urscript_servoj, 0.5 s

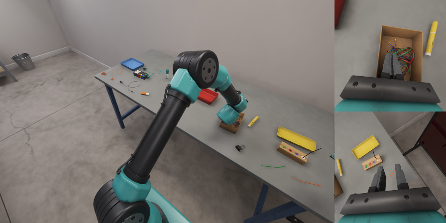R joints -2 20 112 90 -33 93, 594 -307 1025, 64 -30 -71, -41 -91 1, 26. L joints -10 52 93 68 -23 106, 733 120 845, 70 0 -71, 0 -100 0, 2. Camera 33 50 1503, 55 44 -72, 62 -78 0
servoj([-0.0269, 0.3495, 1.9561, 1.5723, -0.5690, 1.6246]) # right
rq_move(185) # right
servoj([-0.1727, 0.9013, 1.6261, 1.1894, -0.4011, 1.8584]) # left
rq_move(251) # left

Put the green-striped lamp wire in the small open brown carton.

servoj([-0.1654, 0.8984, 1.6279, 1.1868, -0.3971, 1.8560]) # left
rq_move(185) # left
